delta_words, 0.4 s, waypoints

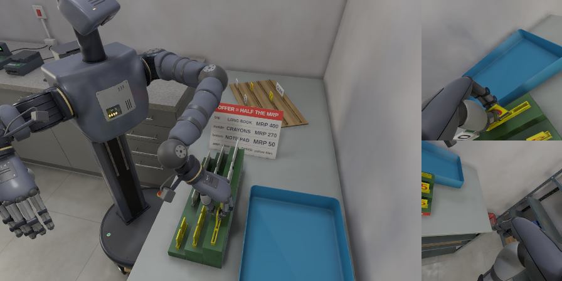R -392 486 332, 0 100 0, 61 0 -79, 96, tips 15 -12 123, 21 106 124, 4 106 125, -13 107 122, -28 104 102. L 11 613 399, 5 100 -2, -97 6 22, 0, tips 14 -40 124, 23 -54 125, 6 -54 125, -11 -43 56, -22 -42 51. Base. Camera 1641, -1 66 76, 100 1 0

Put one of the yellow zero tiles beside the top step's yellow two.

R right 0t500500500 L down 2 away 1 tipaway 0t500487495i499506497m499508496r500500500l501501501 B500500500
